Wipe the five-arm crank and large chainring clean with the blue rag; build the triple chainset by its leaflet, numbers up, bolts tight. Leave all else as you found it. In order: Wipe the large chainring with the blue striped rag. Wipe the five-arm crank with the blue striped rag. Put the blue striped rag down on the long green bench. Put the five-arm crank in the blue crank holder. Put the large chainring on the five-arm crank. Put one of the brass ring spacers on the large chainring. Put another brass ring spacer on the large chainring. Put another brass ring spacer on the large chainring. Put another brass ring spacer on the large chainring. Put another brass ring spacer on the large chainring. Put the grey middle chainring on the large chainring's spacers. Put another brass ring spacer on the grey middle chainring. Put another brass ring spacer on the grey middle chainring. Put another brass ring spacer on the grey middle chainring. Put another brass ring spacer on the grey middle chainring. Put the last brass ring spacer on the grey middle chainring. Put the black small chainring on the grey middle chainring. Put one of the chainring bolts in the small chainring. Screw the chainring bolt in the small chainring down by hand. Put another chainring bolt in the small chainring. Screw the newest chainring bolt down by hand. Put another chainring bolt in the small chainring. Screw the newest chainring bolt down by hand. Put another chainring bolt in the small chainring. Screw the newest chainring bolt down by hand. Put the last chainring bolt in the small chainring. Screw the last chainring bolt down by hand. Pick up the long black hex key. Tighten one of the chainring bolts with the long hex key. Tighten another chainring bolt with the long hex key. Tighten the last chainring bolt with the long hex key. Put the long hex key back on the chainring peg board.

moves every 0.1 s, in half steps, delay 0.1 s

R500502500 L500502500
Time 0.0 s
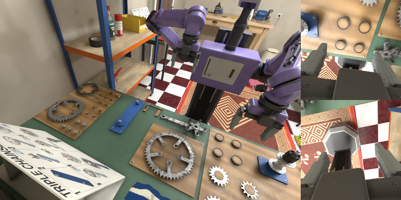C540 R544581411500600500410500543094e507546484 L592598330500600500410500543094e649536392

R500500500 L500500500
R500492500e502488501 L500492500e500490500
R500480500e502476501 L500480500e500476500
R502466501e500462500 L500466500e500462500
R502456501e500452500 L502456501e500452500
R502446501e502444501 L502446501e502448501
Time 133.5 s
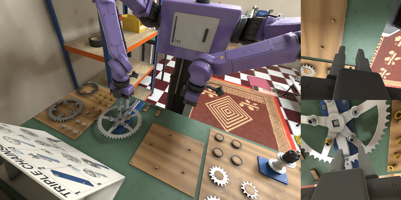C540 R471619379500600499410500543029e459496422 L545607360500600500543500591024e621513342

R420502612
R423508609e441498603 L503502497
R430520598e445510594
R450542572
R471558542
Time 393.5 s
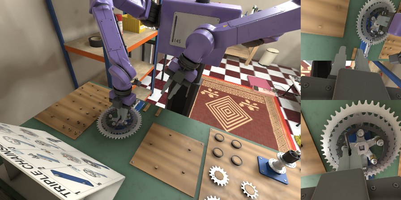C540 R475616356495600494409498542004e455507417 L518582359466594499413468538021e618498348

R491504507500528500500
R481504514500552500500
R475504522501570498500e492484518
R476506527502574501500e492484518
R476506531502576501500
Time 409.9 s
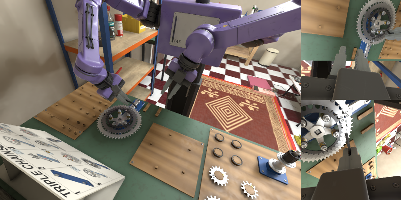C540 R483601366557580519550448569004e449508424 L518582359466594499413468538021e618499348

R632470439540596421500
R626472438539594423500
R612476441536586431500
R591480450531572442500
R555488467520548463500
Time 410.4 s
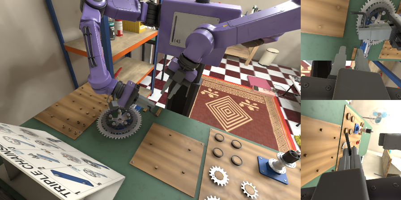C540 R509594353592536483539409515004e444522425 L518582359466594499413468538021e618498348

hold
R509500495
hold
hold
L496522498
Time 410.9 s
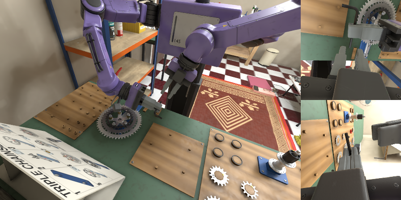C540 R514593350592527471529404504004e441527427 L518582359466594499413468538021e618498348

L489542500498500499500
L483556499499498497500
L482554497497498497500e427512497
R501502498 L486546496
L492536499
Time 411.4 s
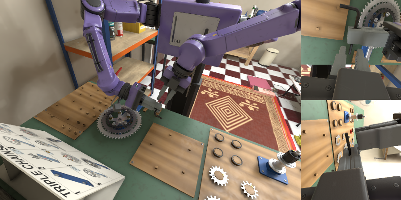C540 R514593350592527471529404504004e441527427 L515591359467594498412470538021e611500347

L498522499
hold
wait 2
L503502499500500500478
hold
hold
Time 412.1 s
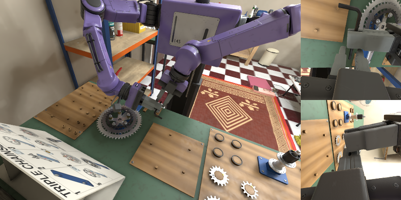C540 R514593350592527471529404504004e441527427 L514594359467594498412471538021e608502346

L503502497
hold
hold
hold
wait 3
R503502499500500500518
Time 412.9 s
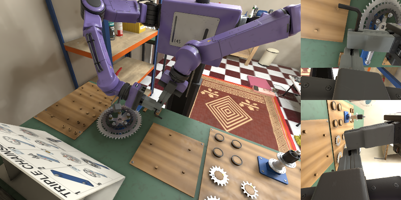C540 R514593350592527471529404504004e442527427 L514594359467594498412471538004e608502346

hold
hold
L503502499
R490498502
R470494509
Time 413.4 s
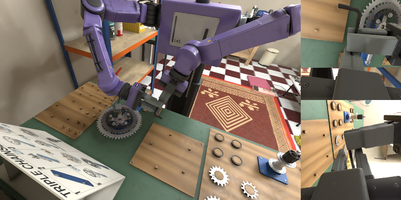C540 R514593350592527471529404504022e442528427 L514594359467594498412471538004e608502346

R446490520494488515500
R428492532484464543500
R414496544475440570500e512412514 L505512513497516497500
R406502551470426587500 L511532535492544492500
R401506554467422593540 L519550558488572488500e449532491
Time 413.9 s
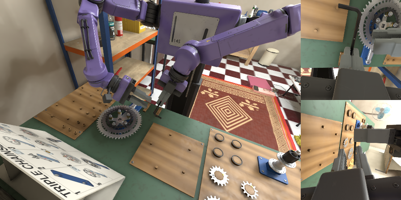C540 R501591357587547487549416522022e442518429 L514595360468595498414472542004e608502346

R395506553466420594540 L520558571487588486500e440540492
R390504553468420595540 L520560576487592486500e432542495
R389500551468420595540 L520562576487592484500e426540501
R392496545470424591500 L523562575485592485500e419540507
R398494539470428585500 L523562573485592485500e415540512
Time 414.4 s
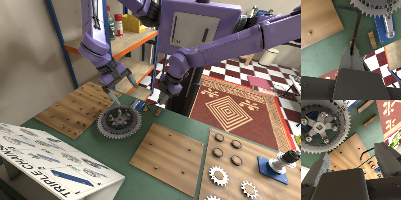C540 R478592368537592506563470572094e451496431 L518607375480598506455486588004e600510344

R420492529477444569500 L521564568485594485500e413542515
R454494515486464542500 L519570562487592484500e408548522
L515576547487590484500e408554526
L512580529487584486500e417556528
L508574512489566489500e433554524
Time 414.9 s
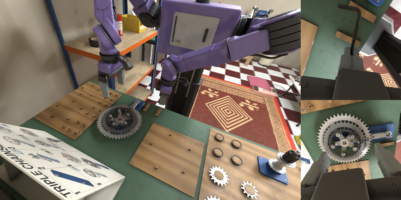C540 R465591373500600500542500591094e459483436 L521622389496600503521498598004e586519346

L507562503
L506548501498514499500
L505538498
R503502499 L503526499
hold
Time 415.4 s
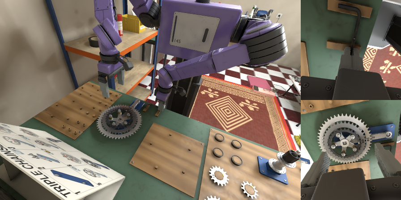C540 R465591373500600500542500591094e460483436 L522634390500600500543500590004e579528348

hold
hold
hold
L503502499500500500517
hold
hold
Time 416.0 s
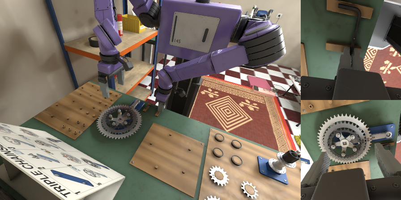C540 R465591373500600500542500591094e460483436 L522634390500600500543500590021e578529348

hold
L503498497
L503478497
L504450495e495470507
L507416490e510448502
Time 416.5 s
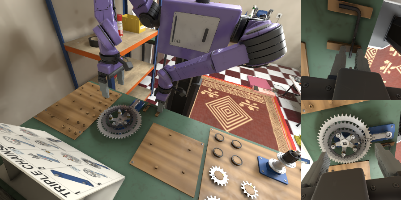C540 R465591373500600500542500591094e460483436 L522632390500600500543500590021e578528348

L514394478500500500540e529434497
L524382454500500500540e554428490
L534384436500500500540e567434490
L536400431500500500540e566444493
L533420438e553458499
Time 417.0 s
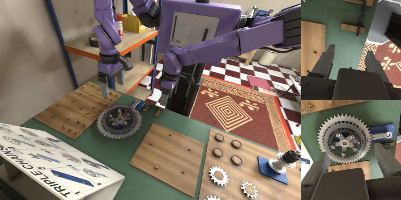C540 R465591373500600500542500591094e460483436 L525609383499600500543500590077e591515345

L524452460e523476503
hold
hold
hold
hold
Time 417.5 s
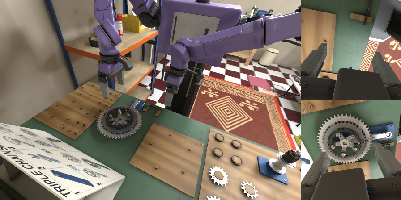C540 R465591373500600500542500591094e460483436 L529601376499600500543500590094e601509344

hold
hold
L503502497
hold
hold
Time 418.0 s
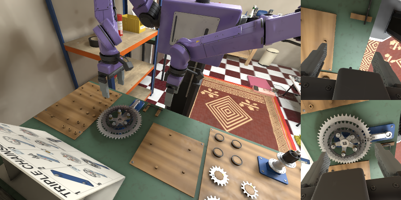C540 R465591373500600500542500591094e460483436 L529601376500600500543500590094e601509344

hold
hold
hold
hold
hold
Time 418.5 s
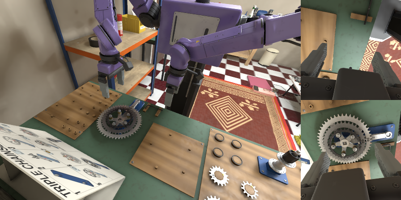C540 R465591373500600500542500591094e460483436 L529601376500600500543500590094e601509344

done
